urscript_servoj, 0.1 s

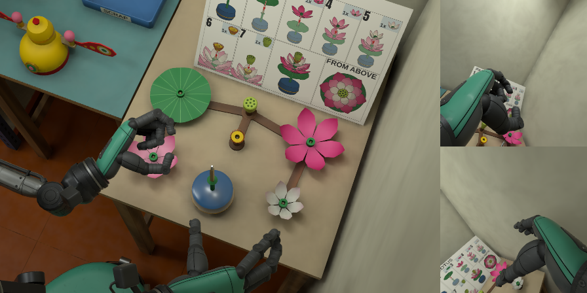R joints 14 11 -39 132 -7 -64 87, 438 62 447, 41 79 -45, 91 -37 18, 96, tips 15 -12 123, 21 106 124, 4 106 125, -13 107 122, -28 104 102. L joints -36 33 -17 134 99 58 -22, 377 255 334, 97 -15 -20, -22 -89 -40, 16, tips 17 -25 107, 17 -69 107, 6 -44 74, -10 -40 66, -21 -39 60. Torso joints 447. Base. Camera 378 -141 1343, 7 35 -93, 99 -17 1
servoj([0.2483, 0.1998, -0.6759, 2.3034, -0.1174, -1.1152, 1.5238]) # right
rq_move(0) # right
set_thumb([0.015, -0.012, 0.123]) # right
set_index([0.021, 0.106, 0.124]) # right
set_middle([0.004, 0.106, 0.125]) # right
set_ring([-0.013, 0.107, 0.122]) # right
set_little([-0.028, 0.104, 0.102]) # right
servoj([-0.6223, 0.5721, -0.2929, 2.3396, 1.7207, 1.0200, -0.3877]) # left
rq_move(212) # left
set_thumb([0.017, -0.025, 0.107]) # left
set_index([0.017, -0.069, 0.107]) # left
set_middle([0.006, -0.044, 0.074]) # left
set_ring([-0.010, -0.040, 0.066]) # left
set_little([-0.021, -0.039, 0.060]) # left
set_torso([0.447])
set_base([0.000, 0.000, 0.0000])

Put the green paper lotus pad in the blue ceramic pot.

servoj([0.2468, 0.2018, -0.6745, 2.3061, -0.1161, -1.1149, 1.5237]) # right
servoj([-0.6222, 0.5713, -0.2948, 2.3405, 1.7188, 1.0210, -0.3890]) # left
set_middle([0.006, -0.044, 0.075]) # left
set_base([0.000, 0.000, 0.0005])
